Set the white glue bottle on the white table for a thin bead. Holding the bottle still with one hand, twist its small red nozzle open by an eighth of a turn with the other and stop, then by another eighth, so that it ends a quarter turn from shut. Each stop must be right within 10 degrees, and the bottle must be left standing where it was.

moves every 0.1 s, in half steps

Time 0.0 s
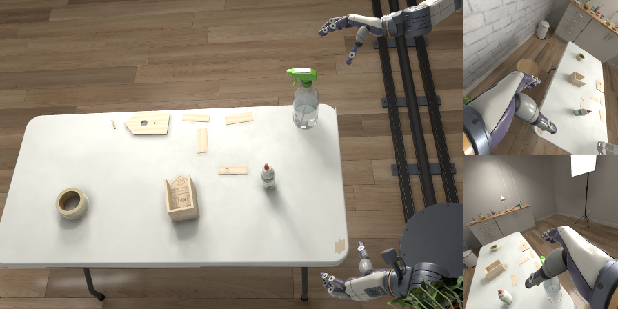C560 R547770487428559463442477578096t515488623i521606624m504606625r487607622l472604602e653780537 L536787335469559574577470556096t515512623i521394624m504394625r487393622l472396602e629806289

hold
Rm500498500
Ri498500500m500481499r500489501l500498501
Ri496500500m500456485r500458494l502476507
Ri495500500m502445462r502437467l506446496
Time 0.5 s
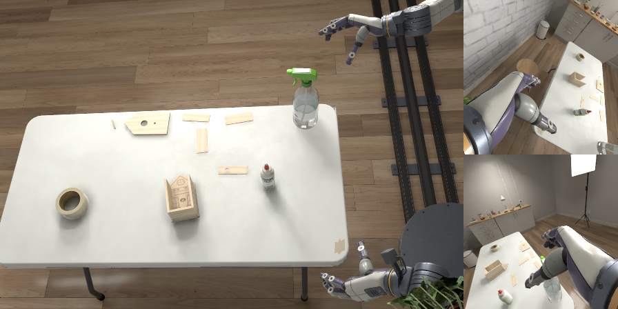C560 R547770487428559463442477578086t515488623i518605624m504572617r487576620l473589608e653780537 L536787335469559574577470556096t515512623i521394624m504394625r487393622l472396602e629806289

Rm502460456r503450448l507439468
Ri498500500l505462455
Rl501489465
Rm500499494l500500486
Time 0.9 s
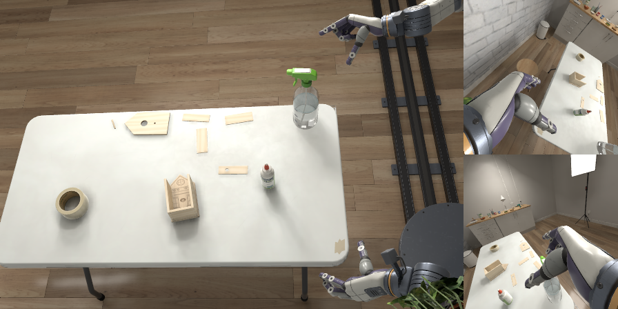C560 R547770487428559463442477578072t515488623i515605624m506543579r490540571l478538564e653780537 L536787335469559574577470556096t515512623i521394624m504394625r487393622l472396602e629806289

Rt500501500i500499500m500500495r500501495l500501494 Lt500499500i500501500m500501500r500501500l500501500
R495502494t500512501i500489501 L496502508t500489501i500512501m500512500r500512500l500509505
R487504485500502497500t500514501i500488501 L488506520500502503500t500488501i500514501r500512500l500508504
R469508469501504492500t500515501i500485501r500500499e427538472 L472512544501506504500t500493501i500506500m500511500r500511500
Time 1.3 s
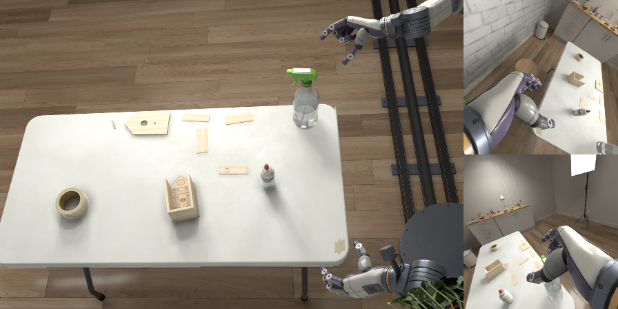C560 R546771485428559464442477578057t515498624i516595625m506544574r490540566l478539560e651781536 L535787337469559575578470556083t515503624i521405625m504403625r487403622l472402606e628806290

R450512448503504487500t500513500i500486500e389558447 L454520569501510507500t500495500i500503500l501504502
R437516430503504485500t500513500i500487500 L442524587501514507500t500495500i500502500m500501500
R432518424504506483500t500513500i500488500 L438528595500514510500t500489501i500506501m500501500r500501500
R433518423504506483500t500511500i500488500 L440528597500514510500t500497500i500502500m500502500
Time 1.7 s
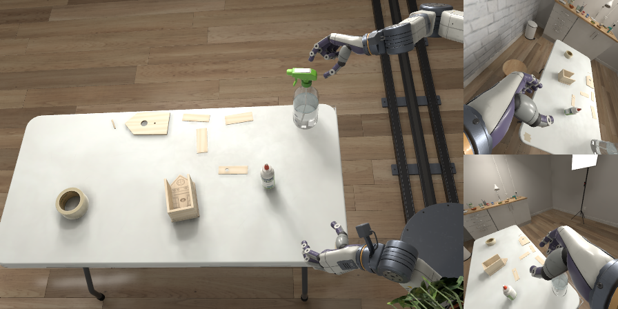C560 R533775471434568468443482580030t515516624i516577625m506544574r490540566l478539560e627792523 L523792356473557578584475547069t515494625i521410626m504408625r488408622l473406608e619809300

R436516423504506483500t500509500i500493500 L442528597500514510500t500502500i500499500m500501500
R436518426503506482500t500507500i500495500 L442526597500514510500
R433520428503506482500t500502500i499497500e414492421 L441528595502514512500
R433522428503508482500t500499500i499499500 L440530597502514512500
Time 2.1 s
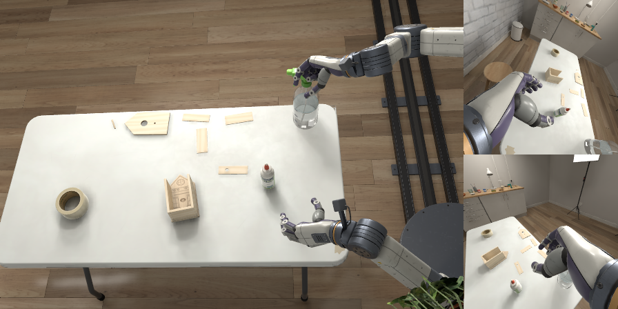C560 R519779456442577472444488582019t515523624i515571625m506543574r490540566l478539560e606793505 L512798376478555581591480538073t515497625i521409626m504409625r488408622l473406608e610811313

R433522431503508482500t500505499i500493499m500500499r500500499l500501499 L441534595502514512500
R433526431503508482500t500501500i500499500m500500501r499500500 L445536597502516512500
R430528434503508479500t500506499i500494499m501500500r500500499 L447536596500518513500
R429532436505508478500t500499500i500502500m500500501r500500501l501500501 L447538596501518514500e463484556
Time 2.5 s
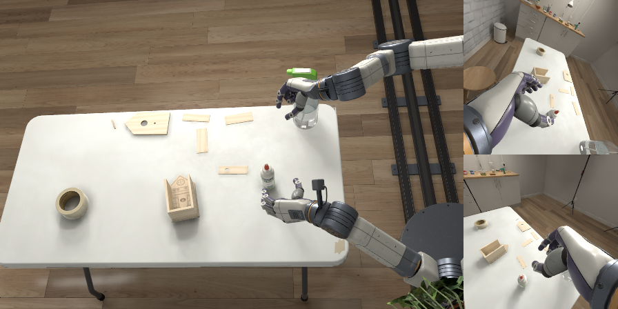C560 R505785443452585477448494585014t515526624i515567625m506543574r490540566l478540559e592789487 L501805396484553584596488526074t515497625i521409626m504409625r488408622l473406608e602810326

R427538443505510475500 L451544595501520514500e461472540
R433540454505510475500 L459548586501520514500e464472538
R446536469505508478500 L468544568501518514500e474478537
R464530485503506485500r500500499 L480536548502514512500
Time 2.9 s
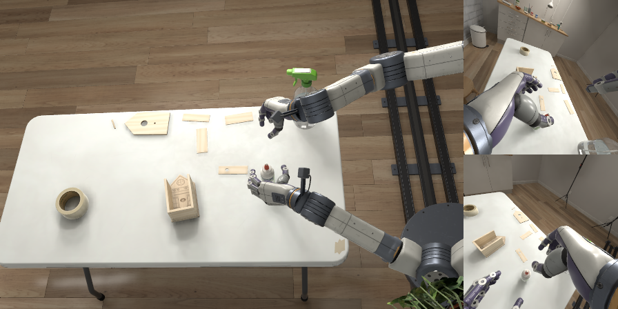C560 R493793434467593483453499588017t515524624i516569625m506543574r490540567l479539560e583781470 L493814412491550586599497512074t515497625i521409626m504409625r488408622l473406608e595805335

R479520497501506489500 L490524529501508507500
R490510500 L497514515501504504500
R497504500 L499506506500502503500
hold
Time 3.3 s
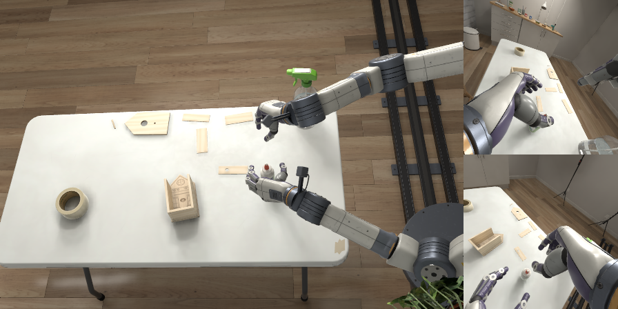C560 R492795434470594484454500589017t515524624i516569625m506543574r490540566l479539560e581778465 L493817415493550586600500509074t515497625i521409626m504409625r488408622l473406608e594804338

hold
hold
R500504500 L500504500
R500512500e500508503 L500512500e499512498
R500524500e500522503 L500526500e499526498
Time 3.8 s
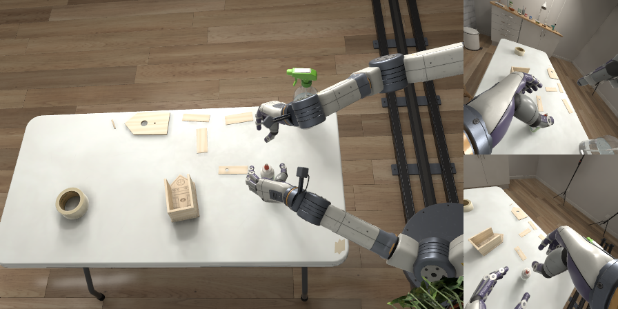C560 R492796434469594484454500589017t515524624i516569625m506543574r490540566l479539560e581779466 L493818415492550586600500509074t515497625i521409626m504409625r488408622l473406608e594804338

R498538501e498536501 L499538498e499540498
R499548498e500546500 L499548498e500546500
R500558500e503552500 L500558500e501550502
R500556500e503552500 L500556500e501548502
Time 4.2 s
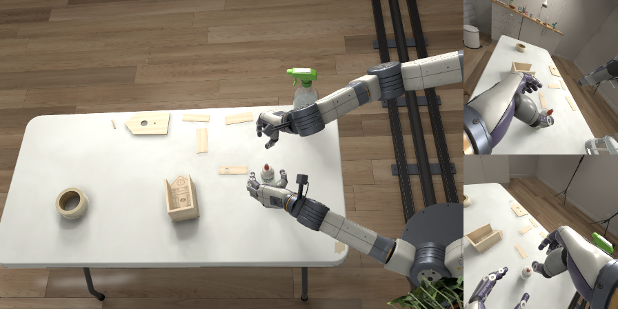C560 R492807434470594484454500589017t515524624i516569625m506543574r490540566l479539560e581788466 L492829415492550586600500509074t515497625i521409626m504409625r488408622l473406608e594813338

R500548500e500548500 L500548500e501546502
R500544500e500546500 L500544500e500546500
R500546500e500546500 L500546500e500546500
R500546500e500546500 L500546500e500544500
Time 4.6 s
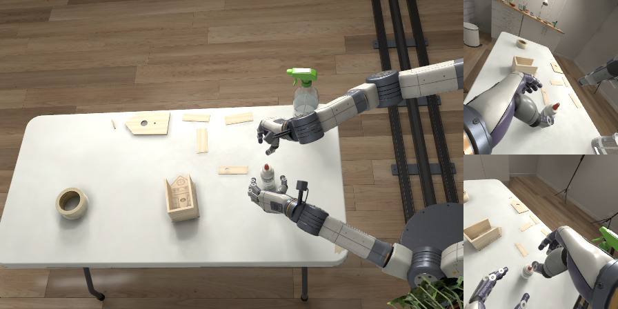C560 R492816434469594484454500589017t515524624i516569625m506543574r490540566l479539560e582798466 L492838415492550586600500509074t515497625i521409626m504409625r488408622l473406608e594823338

R500546500e500544500 L500544500e500544500
R500542500e500544500 L500542500e500544500
R500542500e500544500 L500544500e500544500
R500542500e500544500 L500544500e500544500
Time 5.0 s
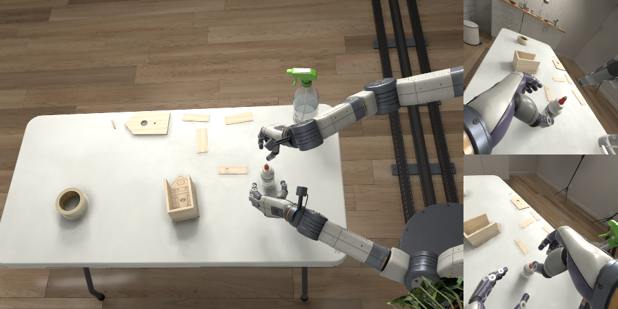C560 R492825434469594484454500589017t515524624i516569625m506543574r490540566l479539560e582807466 L492847415492550586600500509074t515497625i521409626m504409625r488408622l473406608e594832338

R500544500e500544500 L500542500e500544500
R500544500e500544500 L500542500e500544500
R500538500e500540500 L500538500e499542498
R500528500e497534500 L501528502e497538497
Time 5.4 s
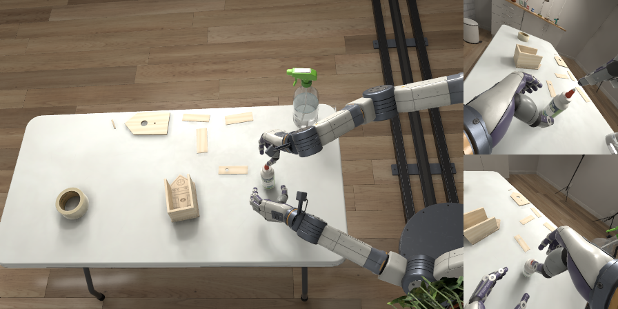C560 R492833434469594484454500589017t515524624i516569625m506543574r490540566l479539560e582816466 L492855415492550586600500509074t515497625i521409626m504409625r488408622l473406608e594841338

R500514500 L500514500e499524498
Le500508500
hold
hold
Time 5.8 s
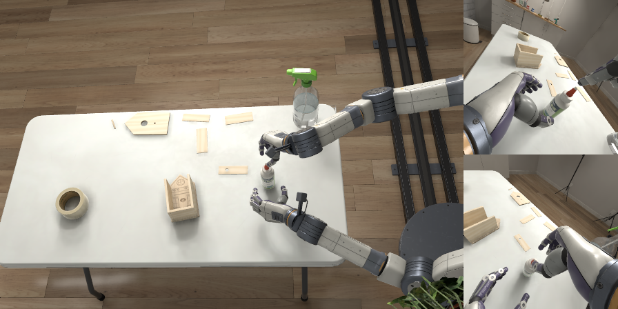C560 R492834434469594484454500589017t515524624i516569625m506543574r490540566l479539560e581818466 L492856415492550586600500509074t515497625i521409626m504409625r488408622l473406608e593844338

hold
hold
R500508500 L499508508
R502516499 L498516520
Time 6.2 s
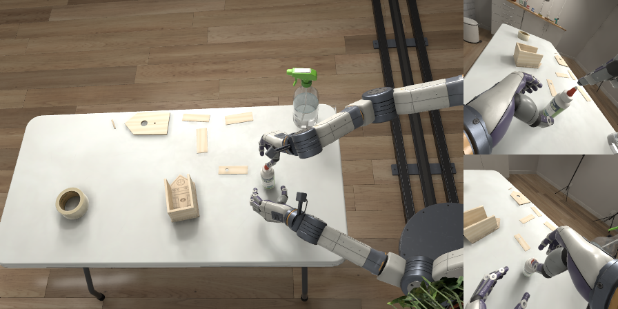C560 R492835434469594484454500589017t515524624i516569625m506543574r490540566l479539560e581818466 L492857416492550586600500509074t515497625i521409626m504409625r488408622l473406608e594844338

R500526500 L497524534
R500532500 L495530541
R500534500 L496530545
R500532500 L496530545t500496500i500504500m500504500r500504500l500504501
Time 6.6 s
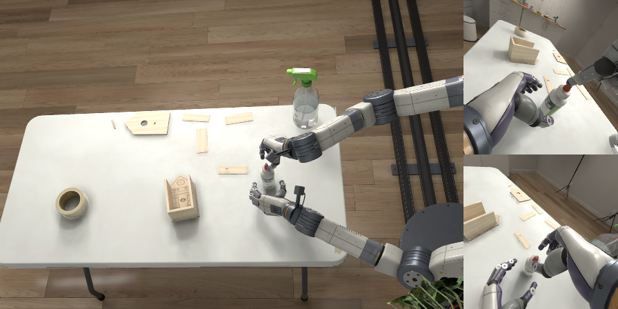C560 R492842434469594484454500589017t515524624i516569625m506543574r490540566l479539560e582821466 L492863425493550586600500508073t515497625i521409626m504409625r488408622l473407608e593843345

R500530500 L496526545t500497500i500501500m500501500
R500526500 L495522538t500497500i500503500m500504500r500504500l500507501
R500520500 L496516527t500496500i500504500m500505500r500505500l500505501
R502514499 L497510515r500505500e494492508
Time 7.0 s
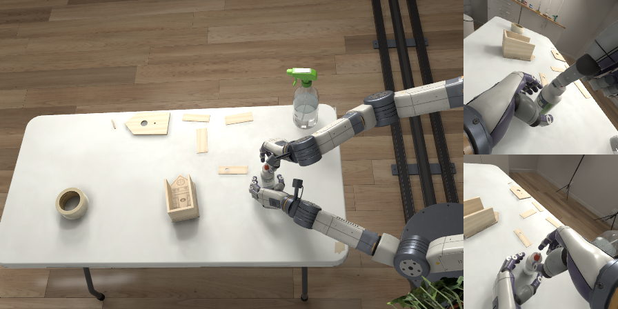C560 R492847434469594484454500589017t515524624i516569625m506543574r490540566l479539560e584824466 L491867432493550586600500509064t515493625i521413626m504414625r488414622l473414609e592841352

L501504507t500497500i500504500m500505500r500504500e493494498
Lt500501500i500499500m500501500
L500500500t500496500i500502500m500501500
Li500504500m500505500r500505500l500503500
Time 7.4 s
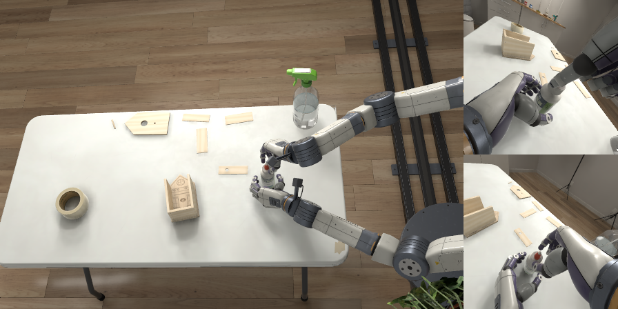C560 R492847434469594484454500589017t515524624i516569625m506543574r490540566l479539560e584824466 L491868432492550586600500509059t515490625i521416626m504417625r488417622l473415610e591840352

Ll500504500
Lt500496500i500505500m500505500r500505500
Lt500496500i500505500m500505500r500505500l500503500
Lt500496500i500505500m500505500r500505500l500503500
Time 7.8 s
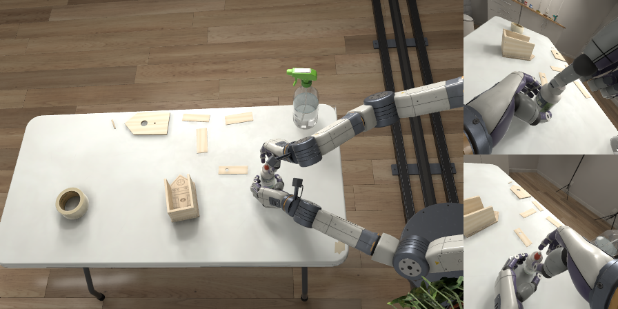C560 R492847434469594484454500589017t515524624i516569625m506543574r490540566l479539560e584824466 L491868432492550586600500509047t515485625i521422626m504424625r488424622l473420610e591840352

Lt500496500i500505500m500505500r500505500l500503500
Lt500496500i500506500m500505500r500505500l500503500
Lt500500499i500506500m500505500r500505500l500503500
Lt500501500i500506500m500501500r500505500l500503500
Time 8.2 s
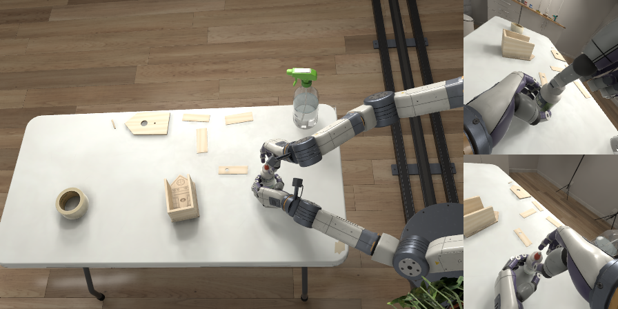C560 R492847434469594484454500589017t515524624i516569625m506543574r490540566l479539560e584824466 L491868432492550586600500509041t515484625i521428626m504428626r488430622l473423610e591840352

Lt500496499i500502499m500501499r500504500l500509500
Lt500489499i500502499m500501499r500503500
Lt501485498i500504499m500503499
Lr500502499
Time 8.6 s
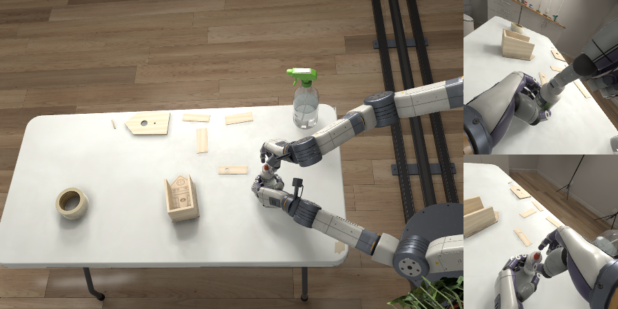C560 R492847434469594484454500589017t515524624i516569625m506543574r490540566l479539560e584824466 L491868432492550586600500509039t515482624i521428625m504428625r488433622l473432610e591840352

Li500506499m500504499
Li500507499
hold
Lt500488498r500501500
hold
R497500500t500502500i500499500l500500499
R496498498t500506499i500494499m500500498r500500499l500500498
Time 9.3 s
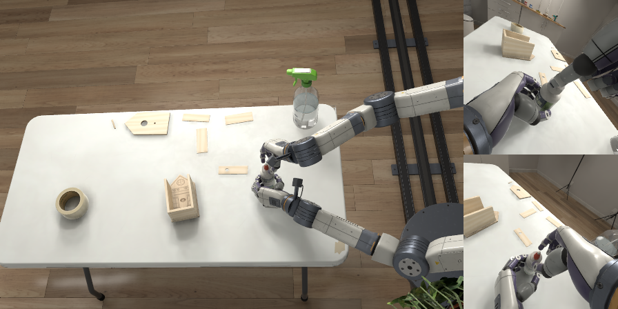C560 R492847434469594484454500589017t515524624i516569625m506543574r490540566l479539560e584824466 L491868432492550586600500509038t515482624i521429626m504429625r487433622l473432610e591840352

Rt500504500i499497500m500501500r500500501l500499500
Rt500503500i499497500r500500501l500500501
R498500501t500502501i500498501m500500501l500500501
Ri500496500
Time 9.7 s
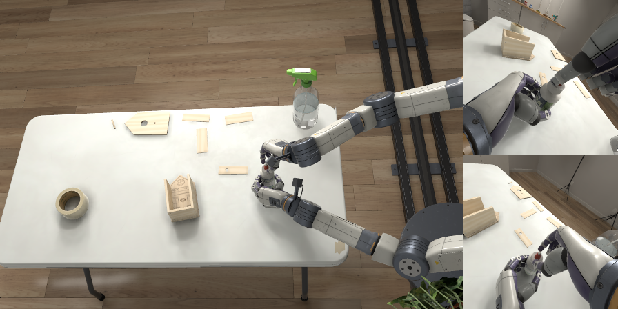C560 R491847434469594484454500589011t515529624i515565625m506544574r490540567l479539560e583824465 L491868432492550586600500509038t515482624i521429626m504429625r487433622l473432610e591840352

Rt500503500i501496500
Rt500505500i501495500
Ri500496500
Rt500502500i500495500
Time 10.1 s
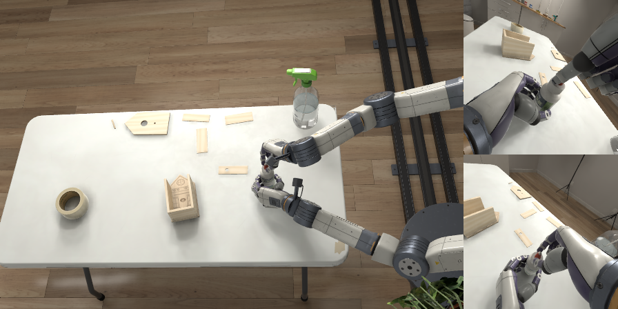C560 R491847434469594484454500589004t515533625i516560626m506543574r490540567l479539560e583824465 L491868432492550586600500509038t516482624i521428626m504429625r487433622l473432610e591840352

Rt500498500i500497500
Rt500506498i501495498r500500499l500500499
Rt501513496i502491496m500500497r500500497l500500497
Rt501517495i502488495l501500497
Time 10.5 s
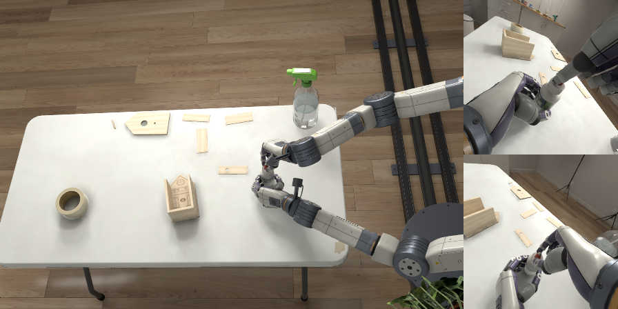C560 R491847434469594484454500589003t515533624i516558625m506543574r490540566l478539559e583824465 L491868432492550586600500509038t515482624i521429626m504429625r487433622l473432610e591840352

Rm500500497r500500497
Rt501514496m500500497r500500497l501501497
Rm500500497r500500497
Rm500500497r500500497l500500498
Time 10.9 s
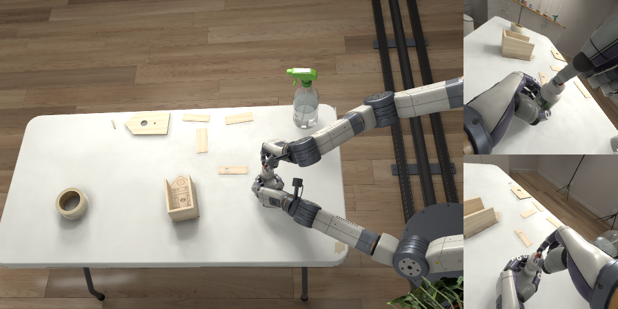C560 R491847434469594484454500589002t515534624i516558625m506544570r490540562l479540555e583824465 L491868432492550586600500509038t515482624i521428626m504429625r487433622l473432610e591840352

Rm500500497r500500497l500500498
R500500500502498499500
R500500500502490499500m500500497r500501497l500501498
R498500501500482500500
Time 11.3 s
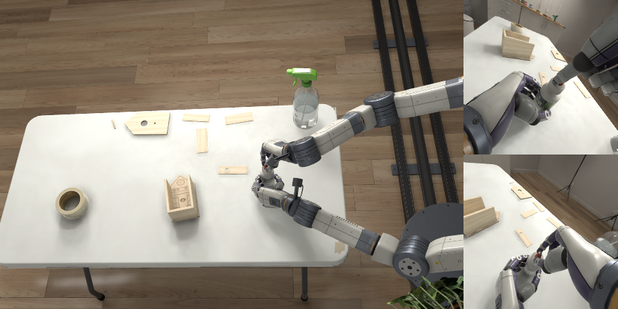C560 R491847434470594484452500588002t515535624i516558625m506544566r490540558l479540553e583824466 L491868432492550586600500509038t515482624i521429626m504429625r487433622l473432610e591840352

R500500503498472501500m500500497l500501498
R500500503500466500500m500501498r499501499
R498500504500462500500
R497500503500462500500e509502539
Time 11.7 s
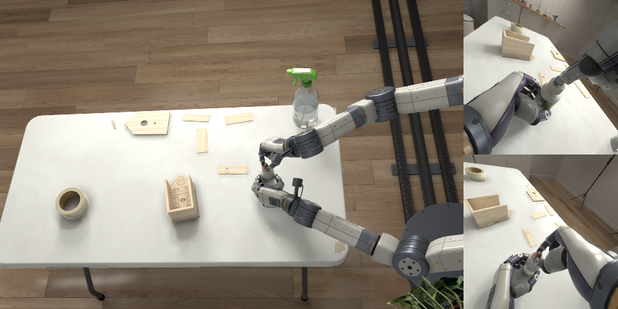C560 R491847434474594479437500577002t516535624i516558625m506544563r490541557l478541551e585826472 L491868432492550586600500509038t515482624i521428626m504428625r487433622l473432610e591840352

R498500501500462500500r500502499l500501500
R498500501500462500500
R497500503497462500500
R497500503497462500500
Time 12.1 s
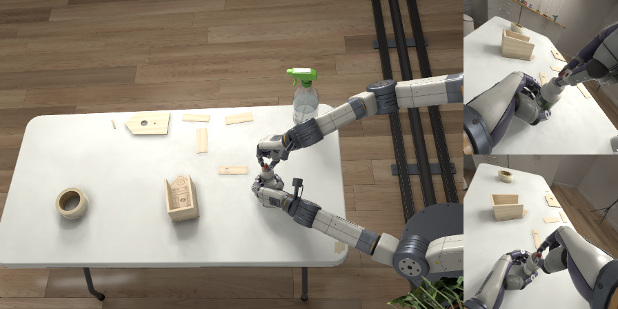C560 R491847434481594473418500557002t516535624i516558625m506545563r490543556l478542551e587826479 L491868432492550586600500509038t515482624i521428626m504428625r487433622l473432610e591840352

R497500503500462500500
R498500501500464500500
R498500501500470500500
R497500500498478501500
